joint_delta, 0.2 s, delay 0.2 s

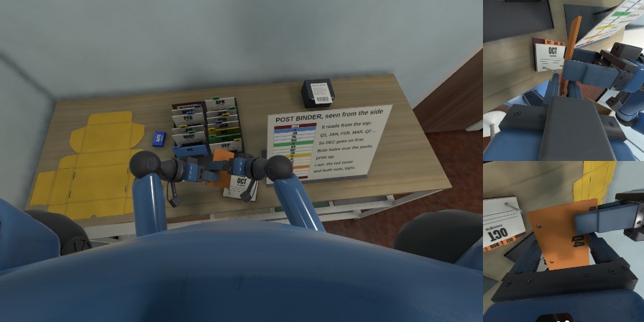R joints -26 -15 121 35 -69 25, 370 61 165, 26 72 -64, -11 68 73, 89. L joints 7 -19 130 45 -104 -6, 333 94 177, 12 -67 -73, -26 -73 63, 20. Torso joints 752. Base. Head 0 66. Camera 90 0 855, 41 0 -91, 0 -100 0

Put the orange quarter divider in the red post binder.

R507499497505500491490 L522503513507474496500 B500500500
